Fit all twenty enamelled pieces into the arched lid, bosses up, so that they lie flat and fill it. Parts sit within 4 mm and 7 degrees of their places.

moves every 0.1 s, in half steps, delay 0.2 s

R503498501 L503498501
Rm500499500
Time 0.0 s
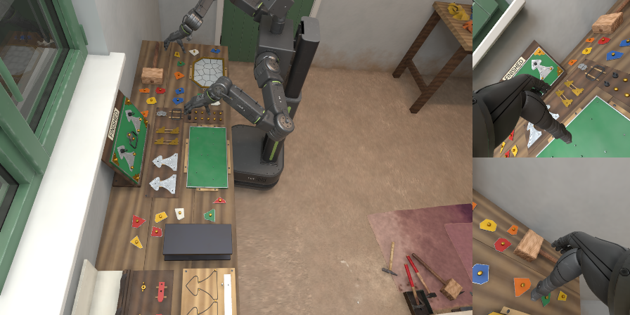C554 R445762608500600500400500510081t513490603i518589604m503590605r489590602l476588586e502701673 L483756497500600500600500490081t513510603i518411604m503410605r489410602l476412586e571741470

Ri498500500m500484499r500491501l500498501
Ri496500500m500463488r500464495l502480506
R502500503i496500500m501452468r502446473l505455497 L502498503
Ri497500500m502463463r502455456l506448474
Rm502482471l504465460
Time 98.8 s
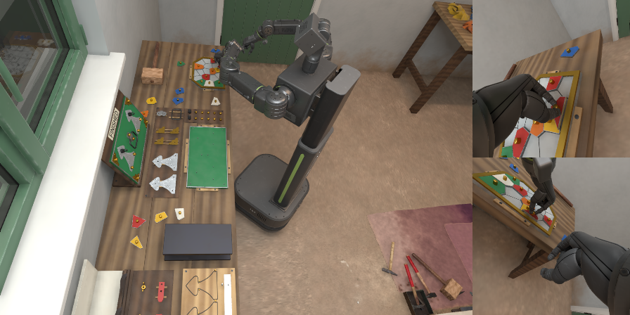C554 R545793662499600500400500508010t513524604i513555605m505537562r491534556l482533550e642736651 L506802639500600499577499436001t513471605i513452606m506463554r491464548l482465543e517743550

L501506495e504520500
L501504495
hold
hold
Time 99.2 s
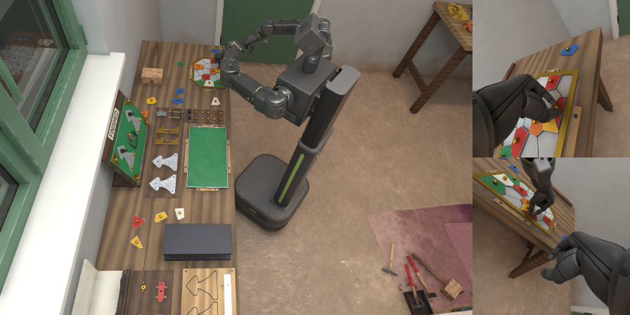C554 R545793662499600500400499508010t513524604i513555605m505537562r491534556l482533550e642736651 L506803639500600498577499436001t513471605i513452606m506463554r491464548l482465543e517746549

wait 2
L500498496t501496499i501503499
L501500495500502500500t500499500i500501500
Lt500501500i500499500
Lt500502500i500499500
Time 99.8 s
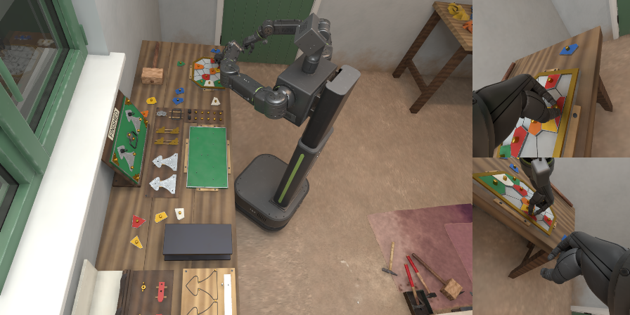C554 R545793662499600500400499508010t513524604i513555605m505537562r491534556l482533550e642736651 L506804639500600498577499436002t513472605i514451606m506463554r491464548l482465543e517746549

Lt500503500i500498500
L500496496t500503500i499497500
L500486496t500504500i499494500m500501502r500500501l500500501
L499472491503500501500t500502500m500501504l500500503
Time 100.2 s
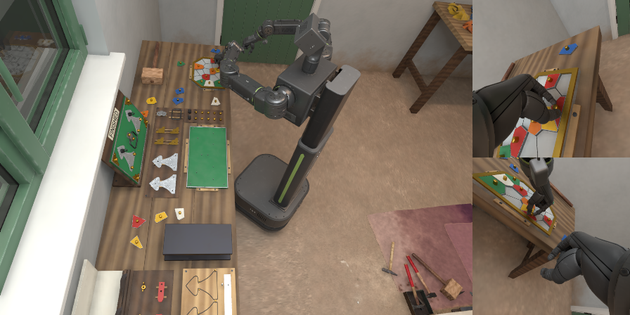C554 R545793662499600500400499508010t513524604i513555605m505537562r491534556l482533550e642736651 L506804639500600498576499436006t513475605i513449606m506463554r491464548l482465543e517746549

L497462469r500502506l500501503
L493458439
L486468392m500500502r500500503l501502503
L479478354503500501500r500500502e399460381
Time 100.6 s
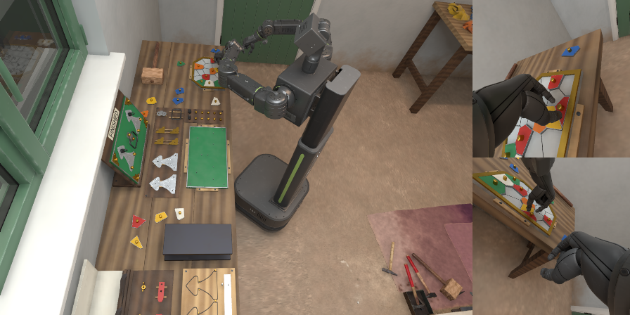C554 R545793662499600500400499508010t513524604i513555605m505537562r491534556l482533550e642736651 L506799634500600500576500436010t512477605i513444606m506464558r491466553l481466547e512744545

L475490321m500500502r500500502l501501502e397442354
L474496300499502498500l500500502e408436341
L475500290m499500502e423454324
L476502287496502498500e441474311
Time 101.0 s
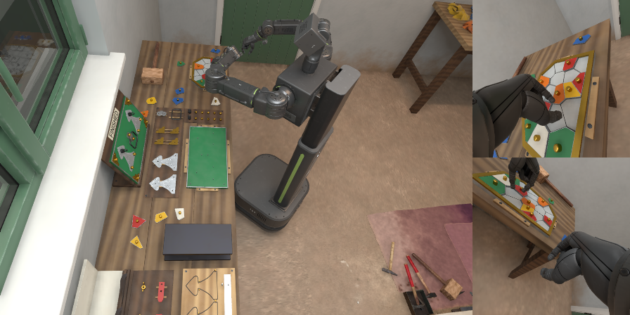C554 R545793662499600500400499507010t513524604i513555605m505537562r491534556l482533550e642736651 L502797612499600502576502435010t512477605i513444606m506464560r492466555l482467549e496737525

L474500289m500500502e461484306
L475500290497502499500e480486294
R501498497 L475500290e503490285
L476500292499504498500
